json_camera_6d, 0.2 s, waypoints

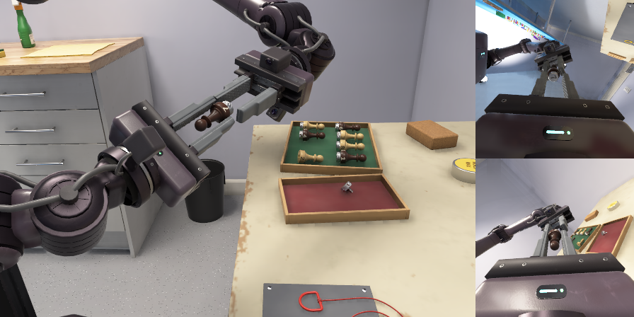R -29 -54 486, 63 -51 58, 67 74 -8, 26. L -7 -69 506, -61 48 -63, 79 46 -41, 31. Camera 350, -5 -90 -43
{"right": {"position": [-0.029, -0.054, 0.486], "rotation": [0.388, -0.441, -0.810, 0.673, 0.735, -0.078], "gripper": 0.026}, "left": {"position": [-0.007, -0.069, 0.506], "rotation": [-0.090, 0.746, 0.660, 0.789, 0.458, -0.410], "gripper": 0.031}}

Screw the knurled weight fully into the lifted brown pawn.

{"right": {"position": [-0.029, -0.055, 0.487], "rotation": [0.018, -0.736, -0.676, 0.793, 0.423, -0.438], "gripper": 0.000}, "left": {"position": [-0.007, -0.070, 0.506], "rotation": [-0.463, 0.433, 0.774, 0.645, 0.763, -0.041], "gripper": 0.031}}
